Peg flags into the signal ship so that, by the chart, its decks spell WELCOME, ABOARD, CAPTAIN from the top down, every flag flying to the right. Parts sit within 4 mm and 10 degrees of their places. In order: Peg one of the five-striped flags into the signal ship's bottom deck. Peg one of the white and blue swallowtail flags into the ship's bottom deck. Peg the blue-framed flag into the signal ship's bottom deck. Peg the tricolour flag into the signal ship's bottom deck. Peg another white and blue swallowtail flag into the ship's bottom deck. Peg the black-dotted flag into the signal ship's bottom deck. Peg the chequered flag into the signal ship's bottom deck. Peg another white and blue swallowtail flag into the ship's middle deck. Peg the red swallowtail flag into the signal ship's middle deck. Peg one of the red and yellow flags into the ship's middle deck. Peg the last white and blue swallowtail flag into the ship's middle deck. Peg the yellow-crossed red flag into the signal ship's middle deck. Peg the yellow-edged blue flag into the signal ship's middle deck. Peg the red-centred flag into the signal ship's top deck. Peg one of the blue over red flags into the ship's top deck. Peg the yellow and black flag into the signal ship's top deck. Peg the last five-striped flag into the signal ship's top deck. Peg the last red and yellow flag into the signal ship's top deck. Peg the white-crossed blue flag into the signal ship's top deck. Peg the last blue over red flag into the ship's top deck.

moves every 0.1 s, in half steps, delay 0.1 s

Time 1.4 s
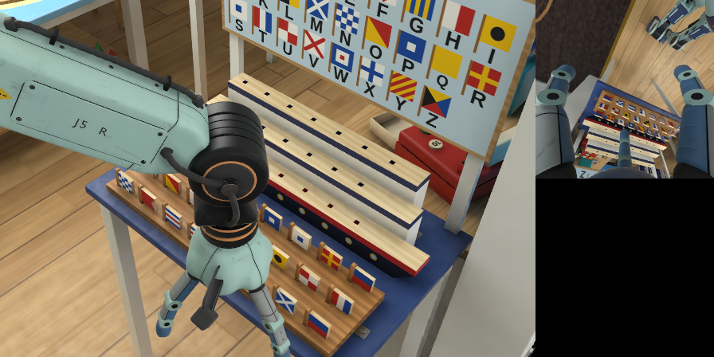C544 R493659358500600501427500568142t500418647i571541647m429541647e414562347

hold
B504500500
B513501501
B526503502
B538504503
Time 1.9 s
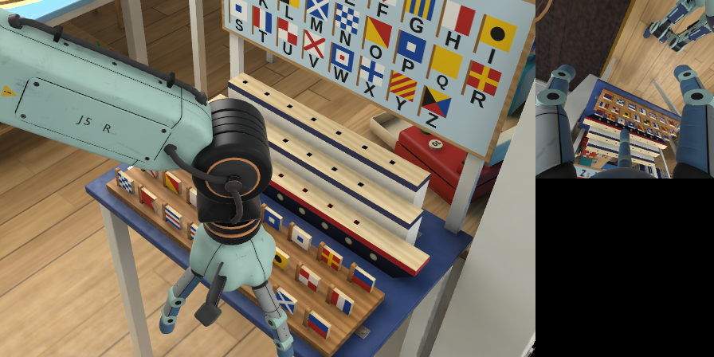C544 R495659360501600501427500568142t500418647i571541647m429541647e416562349

B548505503
B556506504
B561506504
B563506504
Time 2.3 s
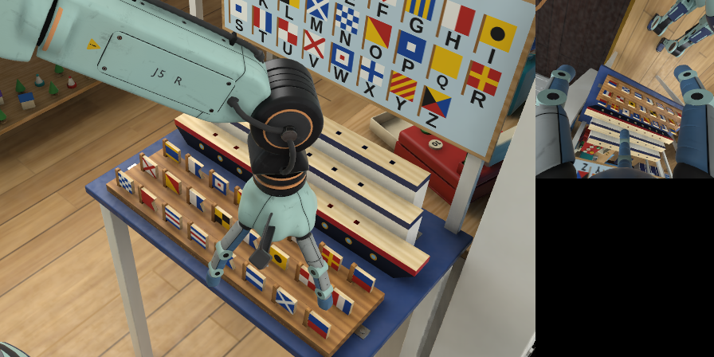C544 R508659380501600501426500567142t500418647i571541647m429541647e428562365

B561506504
B557506504
B550505504
B542504503
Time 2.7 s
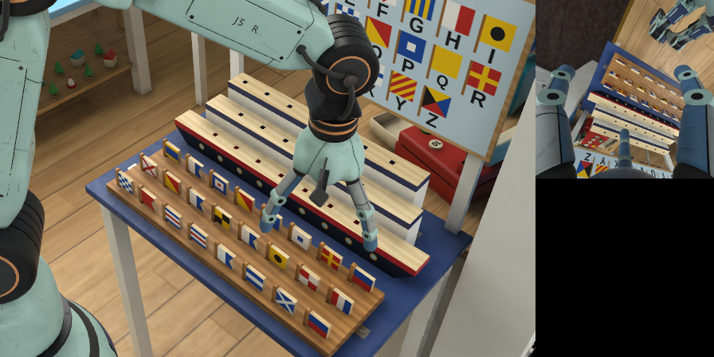C544 R524659403500600501425500566142t500418647i571541647m429541647e444562387

B530503502
B517502501
hold
hold
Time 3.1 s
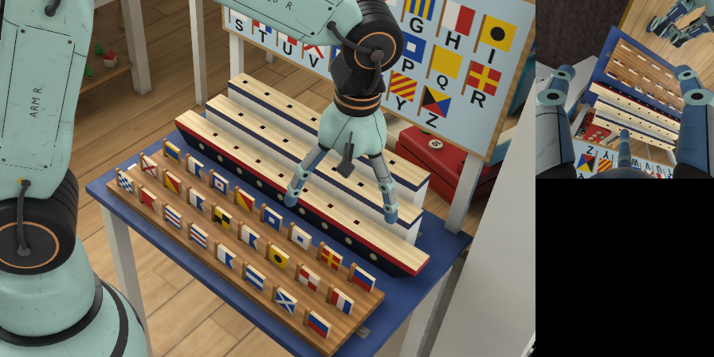C544 R531660413500600500425500566142t500418647i571541647m429541647e452562399

hold
hold
hold
hold
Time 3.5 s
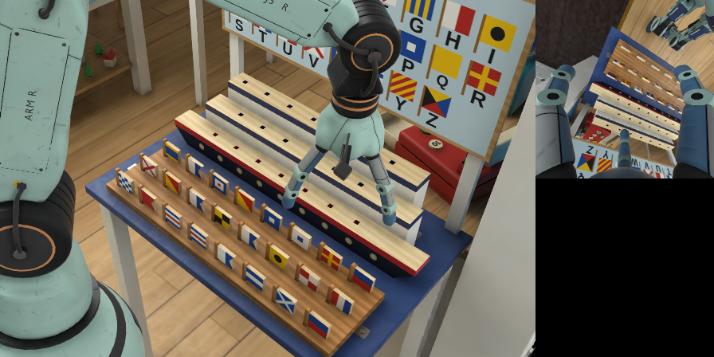C544 R531659412500600501425500566142t500418647i571541647m429541647e452562399

hold
hold
R500508500e500508500
R499524498e500524500
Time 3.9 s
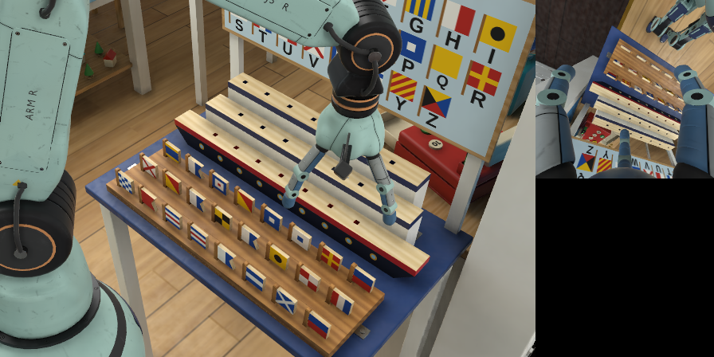C544 R531660412500600501425500566142t500418647i571541647m429541647e452563399

R497540497e499542502
R498548499500500500500e499550502
R500546500e501548502
R502542501e500544500
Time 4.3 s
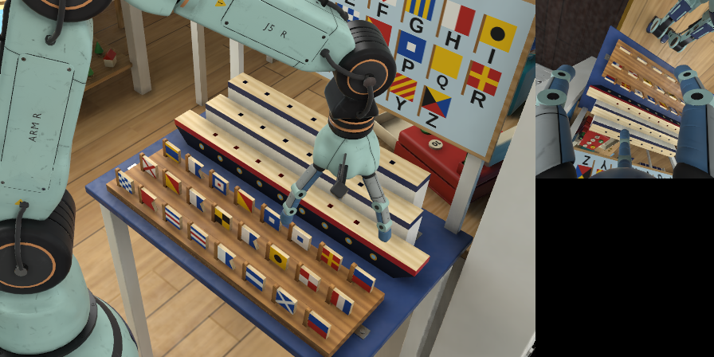C544 R530669412500600500425500566142t500418647i571541647m429541647e452570399

R502538501e498542501
R501530502e496540501
R501516502e494532500
hold
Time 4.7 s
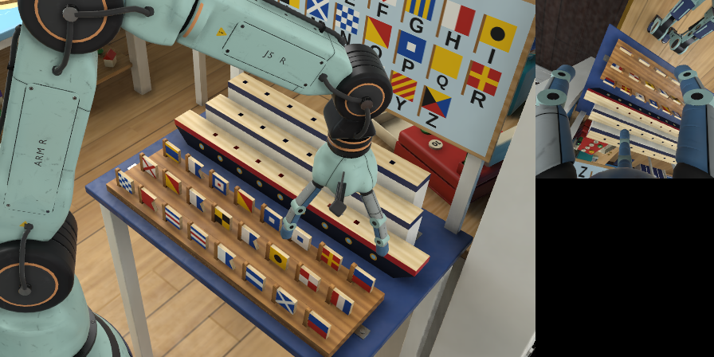C544 R530677412500600500425500566142t500418647i571541647m429541647e452579399

hold
hold
hold
hold
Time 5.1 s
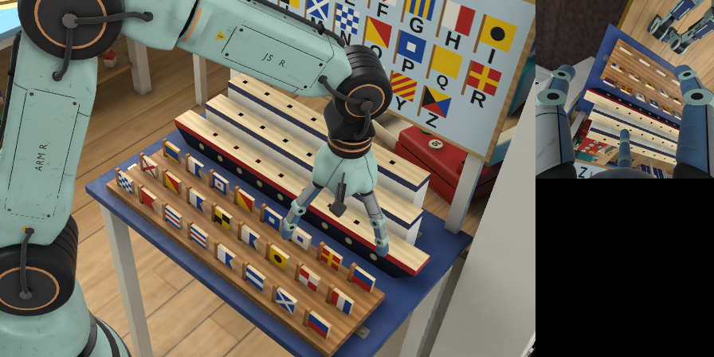C544 R531677412500600500425500566142t500418647i571541647m429541647e451581399

R496502501500502500500t500512500i490494500m510494500
R492506507500506500500
R485508511500512500500t500510499i491495499m509495499
R476512516502516501500t500507499i491495499m509495499
R467516523502522501500t500506500i490495500m510495500
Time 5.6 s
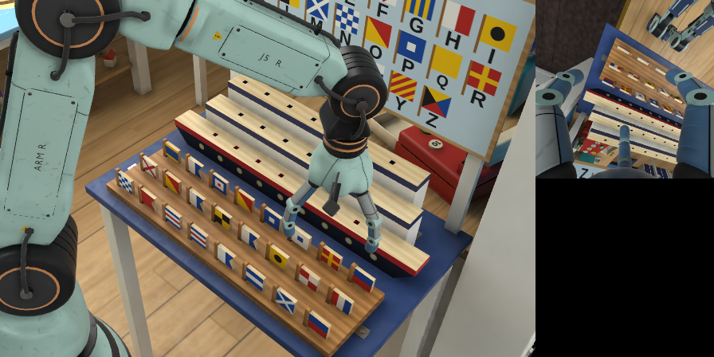C544 R529678413500600500428500569123t500430647i560535647m440535647e450581400

R461520529501528502500t500505500i490494500m510494500
R456524534501530502500t500506500i489494500m511494500
R453526537502530501500t500507500i490494500m510494500
R450524536502530501500t500508500i490494500m510494500
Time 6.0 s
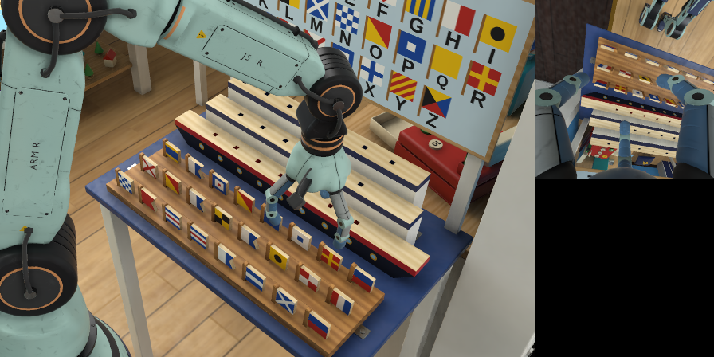C544 R521682419499600501443498582100t500438647i548528647m452528647e446580400

R450524536502530501500t500509500i490494500m510494500
R450526536502530501500t500509500i490494500m510494500
R450526536502530501500t500509500i490494500m510494500
R450526536502530501500t500511500i490494500m510494500
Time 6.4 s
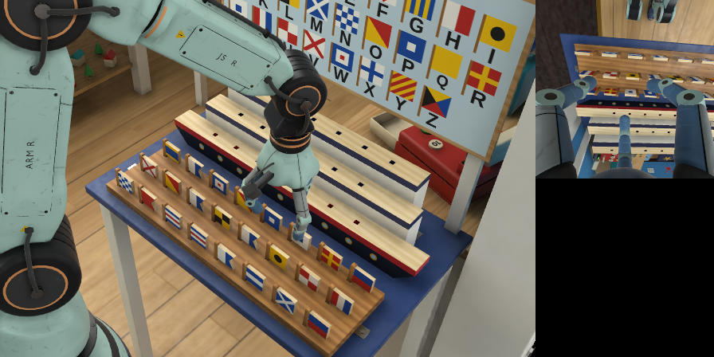C544 R509688428499600503464497593074t500449647i536521647m464521647e442579400

R451524538502530501500t500512500i489494500m511494500
R449524539503530503500t500512500i495497500m505497500
R450526536503530503500t500512500i495497500m505497500
R450526536501530502500t500512500
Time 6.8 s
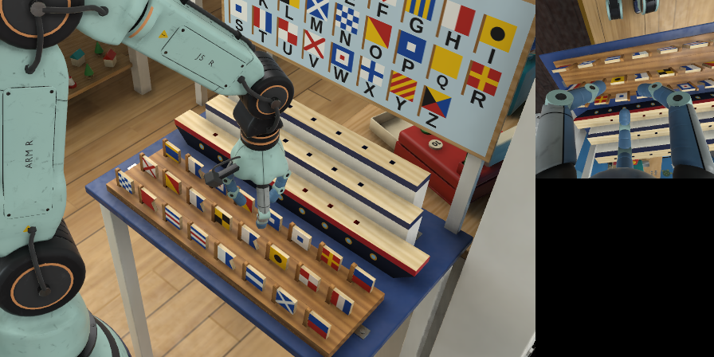C544 R497694437499600505489495599046t500465647i525514647m475514647e439578399

R450524536501530502500t500506498i490494496m510494496
R450524536502528501500t500504500i499499500m501499500
R450526536503528503500t500506498i492495497m508495497
R450526536503530503500t500501501i504502502m496502502
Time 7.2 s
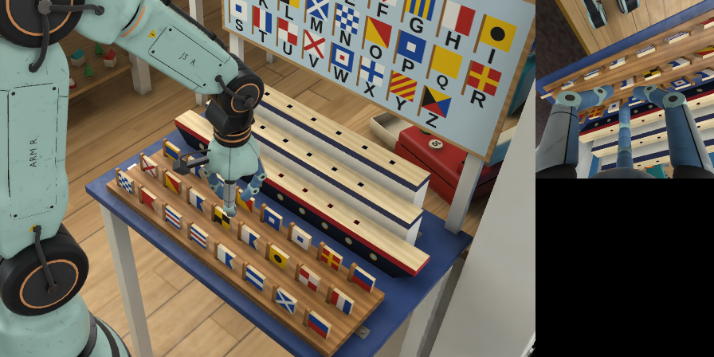C544 R487699444499600505509495599030t500473646i519510645m481511645e438578400

R450526536502530501500
R450524536502530501500i505503502
R448526537503530503500
R449526539505530503500
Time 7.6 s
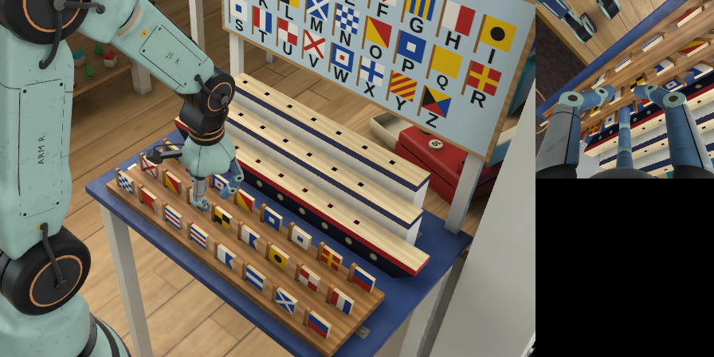C544 R476705452500600507531494595034t500475646i521512647m479512647e439579402

R451526538502530501500
R454524533502530501500
R459524529502530501500
R464526526502526501500
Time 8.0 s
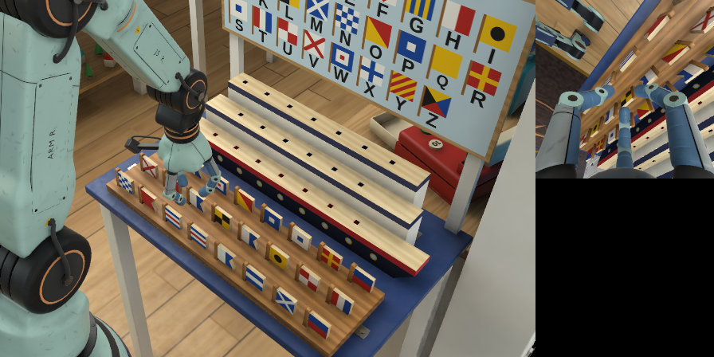C544 R466710460500600508552493585035t500475647i522512647m478512647e441580407

R473526521503520503500
R483524514502512501500
R490526507501508502500
R495524504
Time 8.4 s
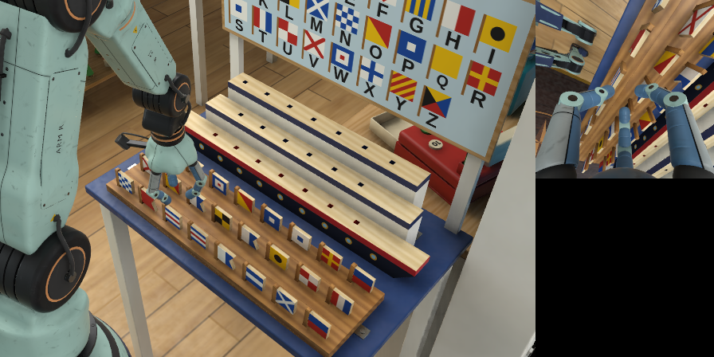C544 R459717465501600509565492576035t500475647i522512647m478512647e443583414

R498520501
R500516500
R499514498
R500510500
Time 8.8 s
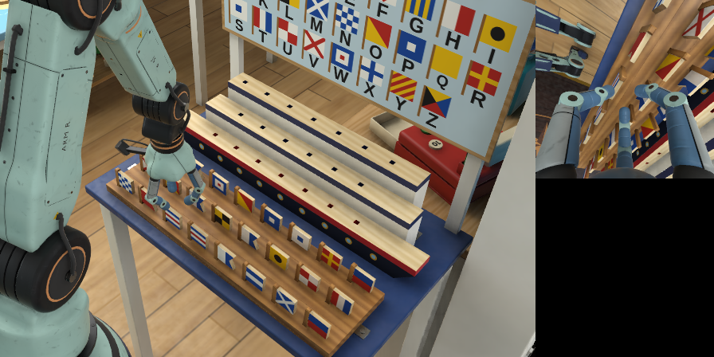C544 R459720465500600509566493575035t500475647i522512647m478512647e444584417

R500506500
hold
hold
hold
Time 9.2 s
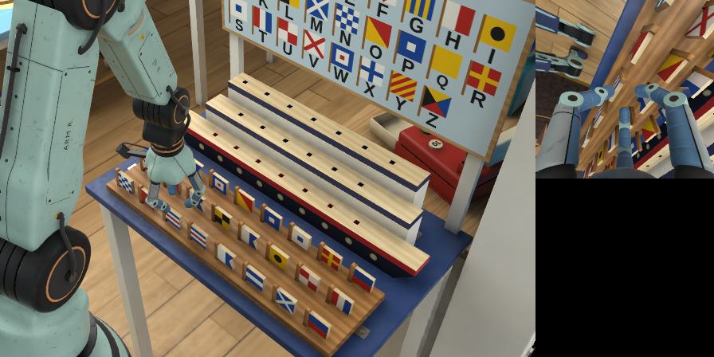C544 R459722465500600509566493575035t500475647i522512647m478512647e444585418

R498508492501500498500t500512500i489494500m511494500
R498516486
R499520490i492496500m508495500
R499520498t500506498i491495496m509495496
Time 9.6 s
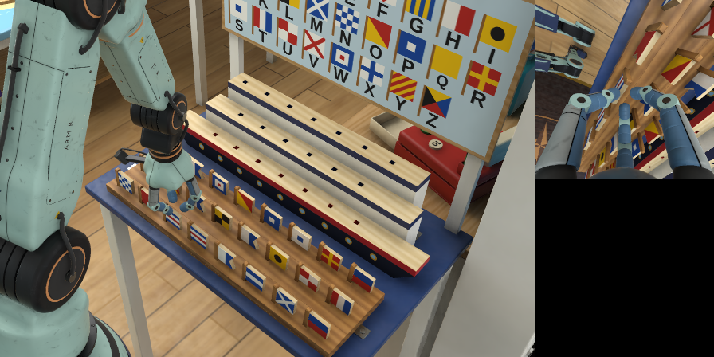C544 R459724463501599510566492575015t500485647i514508647m486508647e445585419

R500520500t500513494i483490490m517490490
R501520502t500515492i482489488m518489488
R500516500t500515492i485489490m515489490
R501514502i487490491m513490491
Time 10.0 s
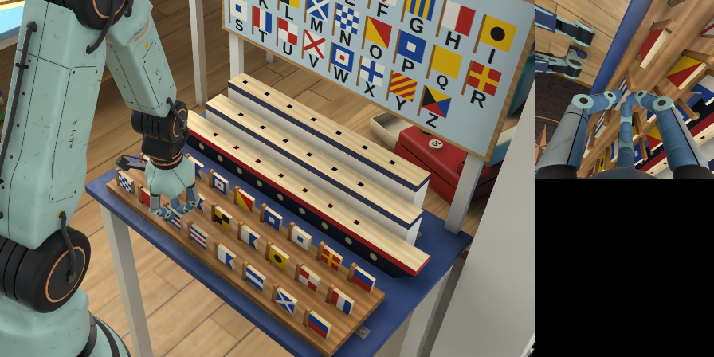C544 R459728463501600510566492575004t500488646i505506644m494506644e446587422

Ri487489490m513489490
R501508502t500515493i486488490m514488490
R502498499t500515492i486488489m514488489
R502484499
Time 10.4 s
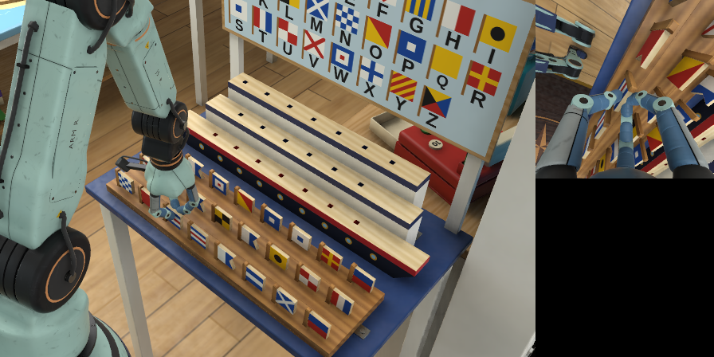C544 R459728463501600510566492575004t500488646i506507644m495507644e446587422

R502468499t500515492
R502452501i486489490m513489490
R506448513i487489490
R509448529t500514493
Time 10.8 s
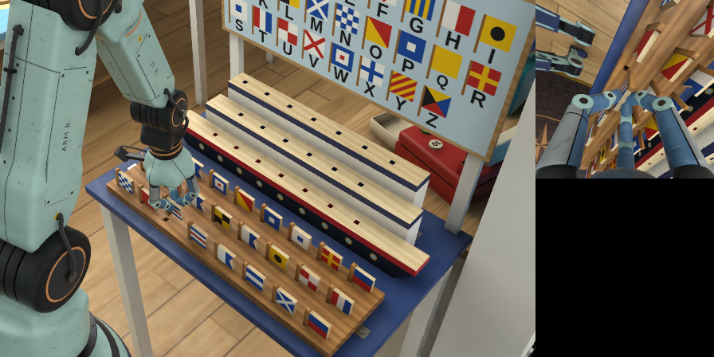C544 R459720463501599510566492575003t500487646i505506644m494506644e444584417

R519452557498500501500i488490491m512490491
R528458579496500499500
R533472593
R534484596498502499500t500514493i489491492m511491492
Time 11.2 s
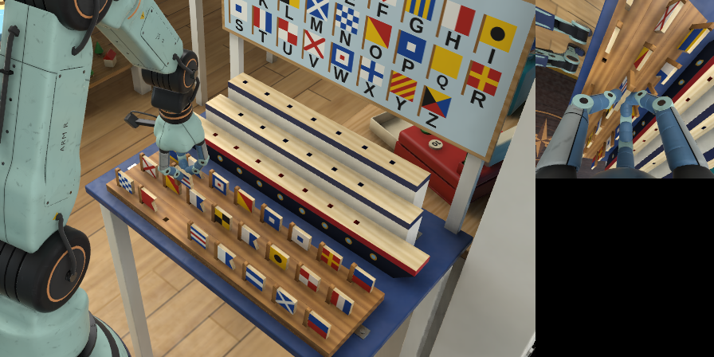C544 R464710477501600508566493575003t500487646i505506644m494506644e443583416

R533494594t500513493
R533500594498500499500
R535506594i490491493m510491493
R533508594499502498500
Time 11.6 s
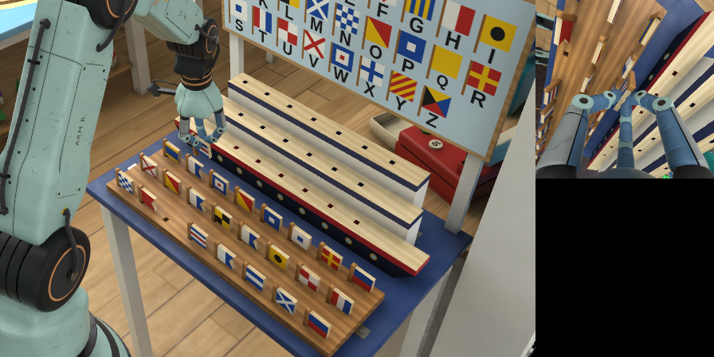C544 R471709498502600505566495575003t500487646i506506644m494506644e447591429

R533510593499502498500
R530510585m510492493
R521512563500500500500i490492493
R514512538
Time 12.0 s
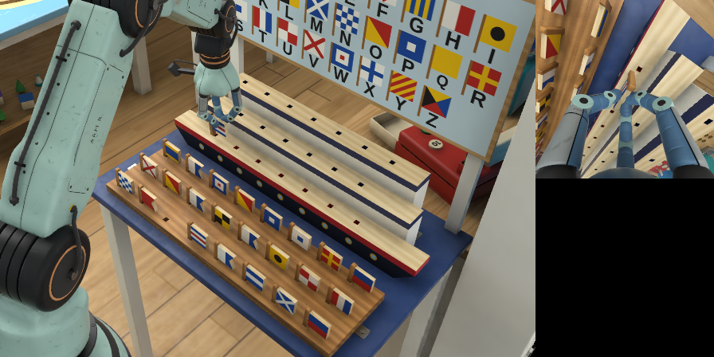C544 R478711519502600504567496574004t500487646i506506644m494506644e453605446

R507510517
R502508506
R500506500t500512494
R500506500
